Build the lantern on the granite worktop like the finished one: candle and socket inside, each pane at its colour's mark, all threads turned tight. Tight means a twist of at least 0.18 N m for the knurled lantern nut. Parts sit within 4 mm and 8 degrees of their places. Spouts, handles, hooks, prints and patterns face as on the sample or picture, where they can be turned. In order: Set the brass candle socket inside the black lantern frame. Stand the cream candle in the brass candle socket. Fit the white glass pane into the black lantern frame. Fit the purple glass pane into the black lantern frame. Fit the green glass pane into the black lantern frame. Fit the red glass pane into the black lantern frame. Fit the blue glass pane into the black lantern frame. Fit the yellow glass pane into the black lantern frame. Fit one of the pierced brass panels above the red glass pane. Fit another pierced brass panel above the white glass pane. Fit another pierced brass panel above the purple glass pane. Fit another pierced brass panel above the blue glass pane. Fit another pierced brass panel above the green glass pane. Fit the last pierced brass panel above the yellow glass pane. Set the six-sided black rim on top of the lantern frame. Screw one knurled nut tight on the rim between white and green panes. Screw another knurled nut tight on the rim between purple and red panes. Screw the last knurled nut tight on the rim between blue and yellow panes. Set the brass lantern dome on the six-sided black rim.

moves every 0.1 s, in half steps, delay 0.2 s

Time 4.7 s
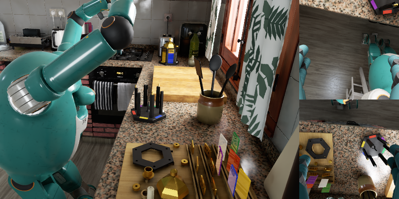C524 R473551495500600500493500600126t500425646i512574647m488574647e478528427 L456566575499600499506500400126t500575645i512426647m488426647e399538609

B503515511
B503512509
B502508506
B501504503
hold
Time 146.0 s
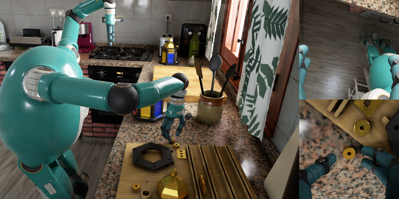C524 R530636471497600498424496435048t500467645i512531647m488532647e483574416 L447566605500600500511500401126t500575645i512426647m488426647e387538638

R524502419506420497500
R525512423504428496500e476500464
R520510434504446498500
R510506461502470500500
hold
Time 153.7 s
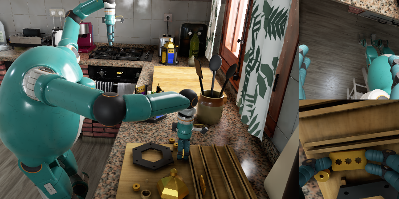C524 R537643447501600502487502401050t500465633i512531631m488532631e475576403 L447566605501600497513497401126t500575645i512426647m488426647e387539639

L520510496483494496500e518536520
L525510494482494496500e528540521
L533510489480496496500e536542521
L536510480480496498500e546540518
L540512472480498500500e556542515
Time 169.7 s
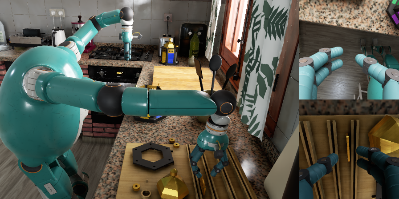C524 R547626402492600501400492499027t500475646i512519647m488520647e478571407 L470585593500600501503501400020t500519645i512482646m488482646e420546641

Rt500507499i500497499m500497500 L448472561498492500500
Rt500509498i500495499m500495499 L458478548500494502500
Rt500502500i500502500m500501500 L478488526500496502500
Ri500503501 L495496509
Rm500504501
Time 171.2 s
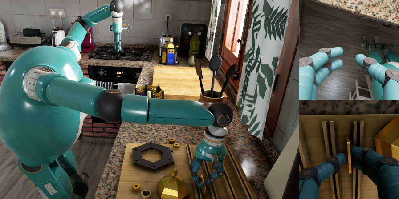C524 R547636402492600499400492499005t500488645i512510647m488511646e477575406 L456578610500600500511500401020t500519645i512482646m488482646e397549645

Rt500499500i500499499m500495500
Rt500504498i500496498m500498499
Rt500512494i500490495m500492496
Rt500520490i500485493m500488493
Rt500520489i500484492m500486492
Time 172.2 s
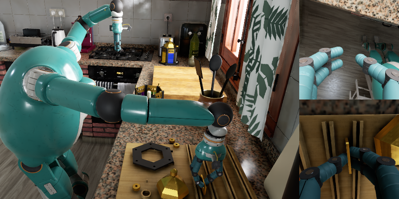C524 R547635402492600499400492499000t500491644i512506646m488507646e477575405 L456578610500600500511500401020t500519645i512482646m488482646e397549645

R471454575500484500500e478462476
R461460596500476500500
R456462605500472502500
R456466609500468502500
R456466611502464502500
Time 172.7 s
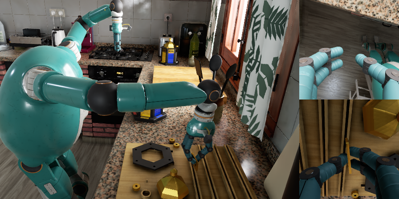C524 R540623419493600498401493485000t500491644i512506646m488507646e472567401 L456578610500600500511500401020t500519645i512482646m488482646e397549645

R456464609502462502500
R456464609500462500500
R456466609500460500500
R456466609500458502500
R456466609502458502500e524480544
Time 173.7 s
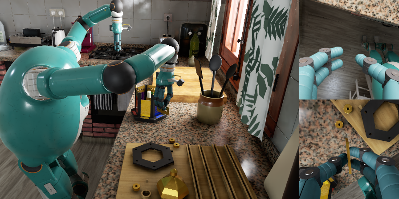C524 R516604478496600493438492422000t500491644i512506646m488507646e481558416 L456578610500600500511500401020t500519645i512482646m488482646e397549645

R456466609502466500500e514462583
R456466607500470500500e506454588
R458474605500474500500e504468588
R461490596502478500500
R474516565502486500500
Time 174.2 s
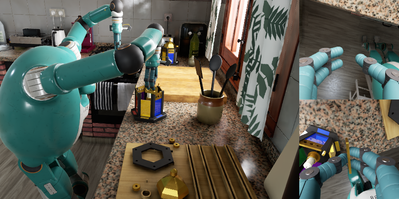C524 R504595508498600492466491406000t500491644i512506646m488507646e486550439 L456578610500600500511500401020t500519645i512482646m488482646e397549645

R487534531
R497530508
hold
R500500500500500500500
hold
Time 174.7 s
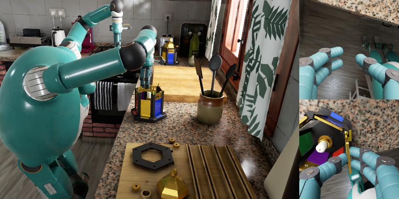C524 R500600520498600492475492404000t500491644i512506646m488507646e487550451 L456578610500600500511500401020t500519645i512482646m488482646e398549645

R500502500
R502508498498502500500
R502514498498506500500
R500518500
R500520502
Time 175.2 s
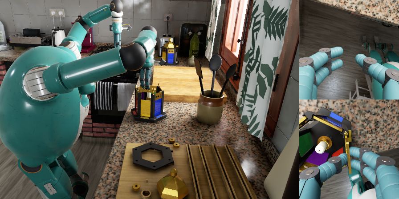C524 R500601520498600491474491404000t500491644i512506646m488507646e488550452 L456578610500600500511500401020t500519645i512482646m488482646e397549645

R500532500
R498542500
R500538500
R500526500
R498514500
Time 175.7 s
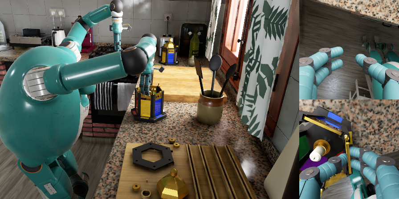C524 R500609520498600491472491404000t500491644i512506646m488507646e489554451 L456578610500600500511500401020t500519645i512482646m488482646e397549645

hold
R500504500
hold
Rt500514493i500488495m500489495 L502500496t500502500i500498500m500498500
Rt500505498i500496498m500496498 L506494477
R500502500t500499500i500501500m500501500 L512490455498498498500
R500500500t500498500i500502500m500502500 L521506424496494496500e543484492
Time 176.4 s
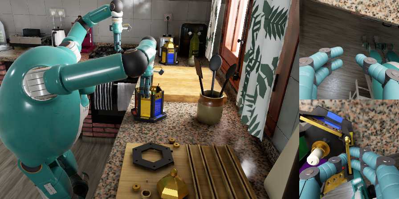C524 R500611520498600491472491404000t500492644i512506646m488507646e489556451 L456578610500600500511500401020t500519645i512482646m488482646e398549645

R500496500t500497500i500503500m500503500 L530526397493492495500e555478487
R500478498t500496500i500504500m500504500 L533536384491492495500
R501458492t500490500i500511500m500509500 L531538383491492495500
R508444461504492502500m500509500 L531538384489490495500
R517446426509484505500t500494501m500507501 L531540383489488493500
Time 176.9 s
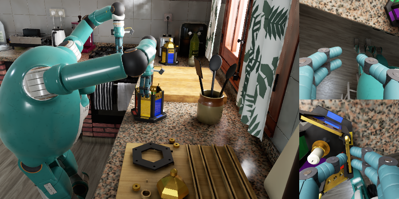C524 R500610520498600491472491404005t500488645i512510646m488511646e489555451 L462582588503600496516495401024t500521645i512480646m488480646e412545642

R522468395513478509500 L533538380487488493500e584486458
R525492379517472510500 L533538382487488493500e584486450
R526510375521468510500t500499500m500501500 L531540384487488493500e581490442
R526524377521466510500 L531542384485486495500
R525524381523464508500 L531534384485486493500
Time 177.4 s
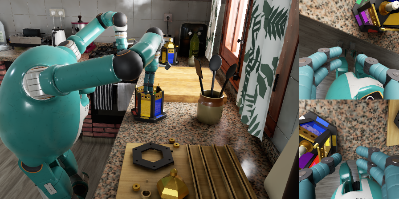C524 R504599499494600501488500401023t500479646i512520646m488519647e485554429 L470592555509599487526485405024t500521645i512480646m488480646e435541631

R525538381525462508500 L531540384485488493500
R527542381527462505500 L533538384485488493500e570506417
R525546381528462503500e445526429 L531538384485486495500e564504411
R525546383526464501500 L531538384485486495500e557510408
R525544383524468500500 L531538386487488495500e551516407
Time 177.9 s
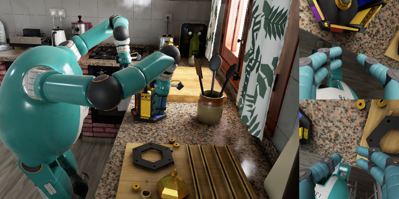C524 R511608466483597520521523405024t500479645i512520646m488520647e471565400 L478603523515596477537473411024t500521645i512480646m488480646e457541610

R525546385524470498500 L533538384487488495500e545522403
R523546387522474498500 L533540384485488495500e537524402
R519538404516482498500 L533540384487490495500e531530401
R513530430510488499500 L533540386490492497500e525536401
R507514465 L533536388490492497500
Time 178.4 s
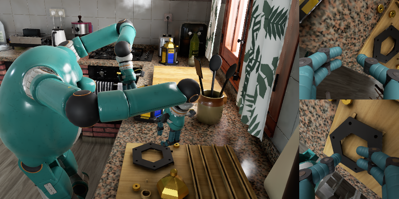C524 R517620435474590536546544423024t500479645i512520646m488520647e461571389 L486613491521592468546462420024t500521645i512480646m488480646e470545583

R501506490 L532538390490492497500
R500500500 L527532407492494497500
L521522430494496497500
L515512464
L505504491
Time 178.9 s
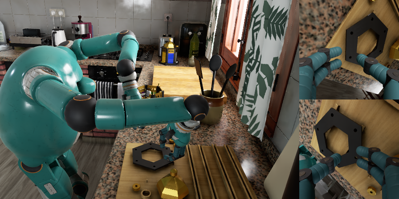C524 R519624425473588539550548428024t500479645i512520646m488520647e461573389 L494624461525589462550455427024t500521645i512480646m488480646e474556556

R500500502500498500500
hold
hold
R498528502500502500500 L504528498
R495558507 L506558495
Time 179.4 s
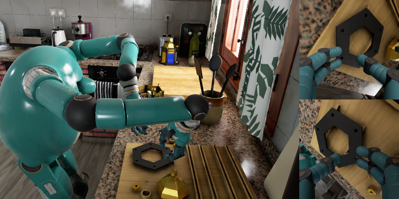C524 R519624425473588539551547428024t500479645i512520646m488520647e461573389 L495625457526588461551453428024t500521645i512480646m488480646e474558552

R497566506 L504566496500500502500
R498554504 L504552496
R495530509 L505530493
R489510513498500500500 L509510489
R489498515 L511500487
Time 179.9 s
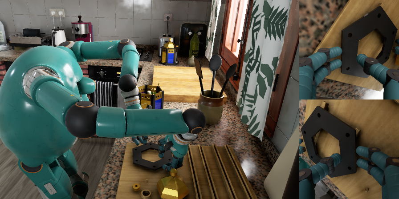C524 R518636426473588539550548428024t500479645i512520646m488520647e461578388 L496637456526588461551453428024t500521645i512480646m488480646e475565550

R487498515500500500500 L511498485
R491500513 Lt500500501i500502500
Ri500494499m500494499 L505500491i500505500m500505500
Ri500492499m500492499 Lm500507500
Ri500491499m500490499 L505502493i500508499m500508499
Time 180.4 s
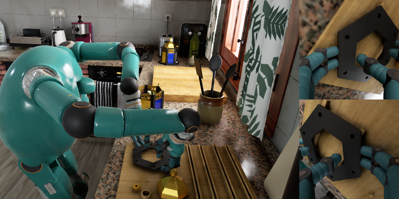C524 R516637428474589538550546427031t500479645i512526647m488526647e459577387 L498638453525589461551454427029t500521645i512475647m488475647e474567547

R495502509i500490498m500489498 L505500493i500509499m500509499
R495490509i500488498m500488498 L505488493i500509499m500510499
R495474511i500488498m500487497 L507472493i500510499m500511499
R495442513504504502500i500486497m500486497 L508442499498504498500i500512498m500512498
R492416517502508502500i500486497m500485496 L509412507498510498500i500514497m500515497
R487402527502512502500i500485496m500485496 L508396519498514498500i500515496m500516496
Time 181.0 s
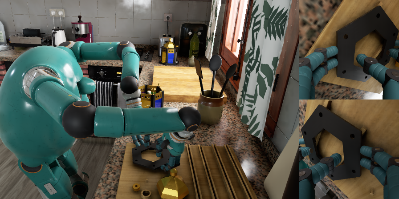C524 R516635428474589537550546427030t500479645i512525648m488526648e459576387 L498636453525589462551455427031t500521646i512474648m488473649e474566547

R484402540502516502500i500485496m500485496 L509396531496518498500i500516495m500517495
R483408558504520502500i500485496m500484496 L513404549496522498500i500516495m500517495
R481416574504522502500i500484496m500484495 L514414565496524498500i500517495m500518494
R479432590504524502500i500484495m500483495 L514430579496526498500i500517495m500518494
R478448603504524502500i500483495m500483495e505478508 L513444589496528498500i500517495m500518494
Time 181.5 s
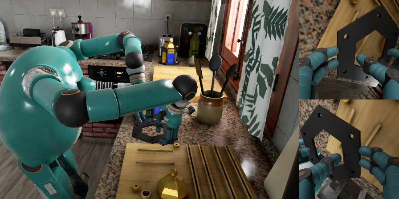C524 R514611435480589540539545420028t500479645i512524648m488524648e456567386 L499612462519589459541455421028t500521646i512476648m488475648e474555559

R476464611504526502500m500482495 L511460593496528498500i500517494m500518494e493500595
R475476615504528502500i500483495 L511472597496530498500i500517494m500518494
R475484619506528501500m500482494 L511480597496530498500i500517494m500518494
R475488621506526501500i500482494m500482494 L509488598496530500500i500517495m500518494
R476488623506526499500m500482494 L509488596496530500500i500517495m500518494
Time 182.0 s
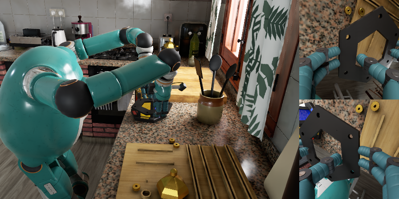C524 R510599458491590543518544412027t500479645i512522647m488522647e457562388 L503600489509589455520454413026t500521646i512478647m488478647e473554585

R476490623506526499500m500482494 L507490594496530498500m500518494
R476490625506526499500m500482494e549488552 L505490592496530498500
R478488625506524499500i500482494e552484559 L505490590496528500500m500518495
R480488625506522499500m500482494e555484571 L505488590496526500500
R482492624506520499500 L502492588496524500500
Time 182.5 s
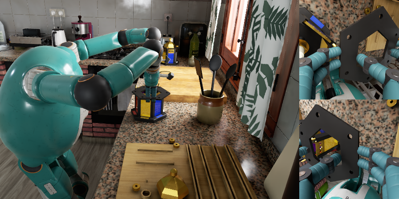C524 R505597487502589545495545411026t500479645i512521647m488521647e467561397 L505598518498589454497454411025t500521646i512480646m488479646e467560606

R486492622506518499500m500482494 L500492584496520498500i500516495
R487498614506514499500 L497502577496518500500
R492510581506510497500 L494514547496512500500m500518494
R498520546m500482494 L493524513
R502514524 L495516488
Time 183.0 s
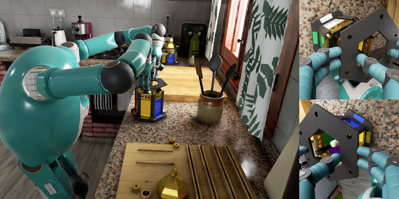C524 R500597515510589543479545413025t500479645i512521646m488520646e481557417 L508597546490589455480454414024t500521646i512480646m488479646e459564619

R502502516
L492498481496504500500i500516496m500519495
Ri500482495 L492498483
hold
Lm500519494
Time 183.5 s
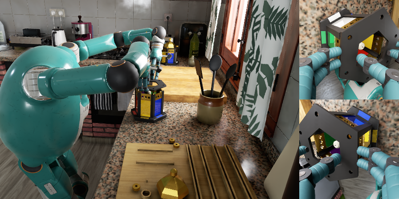C524 R500601519511589543477545414025t500479645i512520646m488520646e483558420 L508601550489589455478454414024t500521646i512480646m488479646e458566622

Li500516495
hold
R503496514 L492500481496500500500
R505498512506496499500 L490502479m500519493
R503502514 L492506479496500500500i500516494
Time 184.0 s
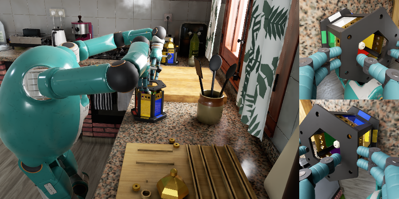C524 R500601519511589543477545414025t500479645i512520647m488520646e483558420 L508601550489589455478454414024t500521646i512480647m488479647e458566621

R503504514 L494506480
R502506516 L494508480
R502504516 L492508481
R502504516m500483495 L492508481
R504506516i500482494 L494508480i500514495
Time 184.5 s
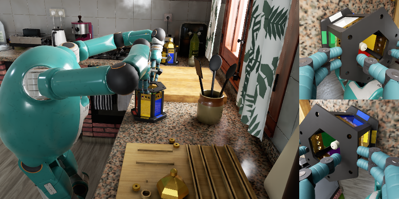C524 R500603519510589544478545413025t500479645i512520647m488520646e483560420 L507604550489589456480454413023t500521646i512481646m488480646e457567622

R504506516 L494508480
R502506516 L494508480
R502506516 L492508481
R502502516 L492506481
R502498516
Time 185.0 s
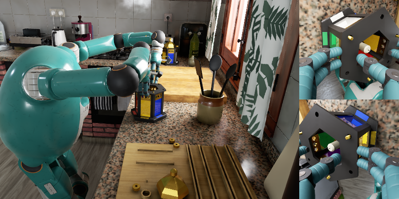C524 R500606519510589544478545413025t500479645i512520647m488520647e483561419 L508607550489589456480454413023t500521646i512481646m488480646e457568622

Rm500483494 Lm500517494
Ri500483494 Li500513496
Rt500499500i500485495m500485495
R501496510t500494500i500491496m500491496 L497498488i500512496
R498498500i500492496m500493496 L500498500m500516495
R495498492i500494497m500495497 L501498508
R497492486502500498500i500497498m500497498 L501492514i500507498
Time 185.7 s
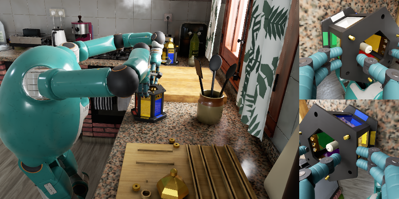C524 R500607519510589544478545414025t500477645i512519646m488519646e483562419 L507607550489589455480454414022t500521646i512482646m488482646e457569623

R500478482500496496500i500500499m500500499e489482485 L496474517i500503500m500507498e491482507
R508462479498492496500i500507502m500508502 L486454519502498500500i500494503m500501500
R526466461489478491500i500510503m500511503 L465450535508496501500i500490503m500489504
R546484435480460484500i500510503 L445460557512492501500i500490502m500486504
R553500425476448480500m500506502 L434468571516488500500i500493501
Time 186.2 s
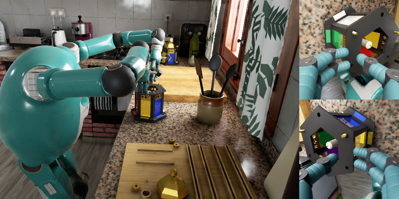C524 R500602515511589545482546413027t500473645i512516644m488516644e480559415 L507602554489588455479453414011t500521646i512490644m488495642e455566625

R549512429476442480500 L429468573520488502500m500493502
R546522437476440482500 L429466573522486502500
R541532444474440484500 L431468573522486502500
R537542448475440486500 L431468573522486500500m500499500
R534548455475440488500 L431468573522484500500
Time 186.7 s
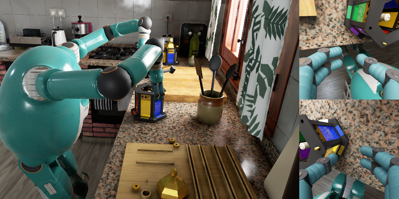C524 R512603496508595531532527409036t500473645i512526646m488526647e478560411 L489593573493595468489468406023t500521646i512480646m488481647e438558636

R532554457477438490500 L431468573522484500500
R530558459477436492500e507516507 L430468571522484498500
R530566457478438496500e509518509 L430468571520486498500
R534570453478440498500 L431468573518488498500
R530568455482450500500 L438474566514490499500
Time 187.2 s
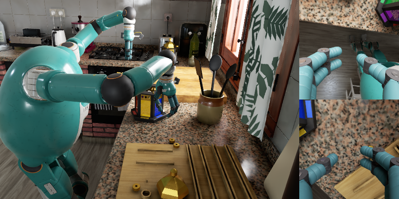C524 R522617483505599512579504439036t500473645i512526646m488526647e480566412 L470584593498599488504488401024t500521646i512480646m488480647e417552644

R525550465488464499500 L449476553510494499500
R516534478494480501500 L467486533506496501500
R507514491498492500500 L487496513
hold
hold
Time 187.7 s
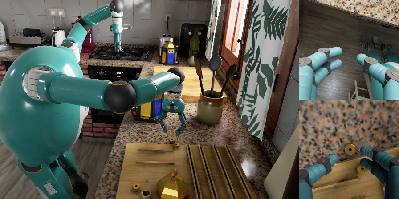C524 R529632472502600499597498475036t500473645i512526646m488526647e482572413 L456578609500600499512499401024t500521646i512480646m488480647e398550646

hold
hold
R500520500500502498500t500505500i500495500m500494500
R498542498
R498548498t500505500
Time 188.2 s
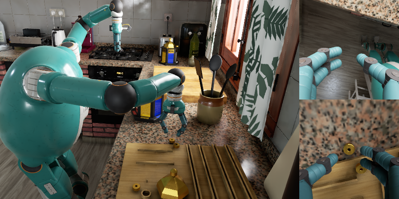C524 R529633472503600499597497475036t500473645i512526646m488526647e482572413 L455578610500600500512500401024t500521646i512480646m488480647e398550646

R500538500t500505500i500495500m500494500
R500520500t500505500i500495500m500494500
R500506500t500505500m500494500
Rt500505500i500495500m500494500
Rt500499500i500495500m500499499
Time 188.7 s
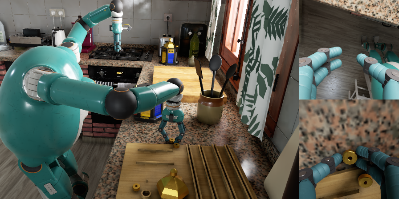C524 R529642472503600499597497475020t500481645i512519646m488517647e482576413 L455578610500600500512500401024t500521646i512480646m488480647e398550646

Rt500501500i500499500m500498499 L500500500
Rt500507497i500496498m500494497
Rt500514495i500493497m500490497
Rt500512495m500491497
Rt500511496
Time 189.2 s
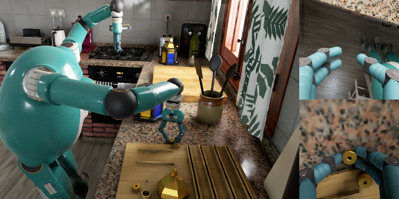C524 R529642472503600499597497475017t500482646i512516646m488515646e482576413 L455578610500600500512500401024t500521646i512480646m488480647e398550646

hold
R500496500
R500480502
R499462508500496500500
R493442533500484500500
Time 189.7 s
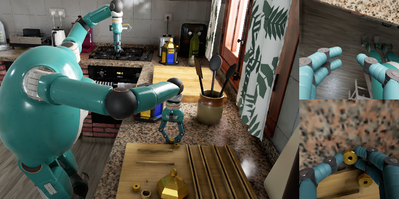C524 R529641472503600499597497475016t500483645i512516646m488515647e482576413 L455578610500600500512500401024t500521646i512480646m488480647e398550646

R489428557500470500500
R487422576500458500500
R486422582500450500500
R484422584500444500500
R486422584500440500500
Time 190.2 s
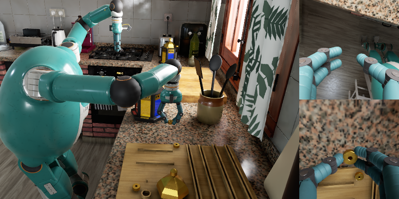C524 R526624485503600500600497500016t500483645i512516646m488515647e485570420 L455578610500600500512500401024t500521646i512480646m488480647e398550646

R486422584498438500500
R484426586498436500500
R483436594500436500500e504464586
R481446600500438502500
R480462606500440500500
